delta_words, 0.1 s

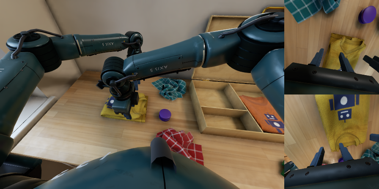R -49 360 256, 10 99 13, 16 -15 98, 49. L -25 357 416, 5 99 -17, -16 -16 -98, 50. Base. Head 8 46. Camera 1174, 0 72 70, 100 0 0

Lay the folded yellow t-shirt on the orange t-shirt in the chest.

R down 10 away 3 L left 2 down 10 near 3 B500500500 E501500
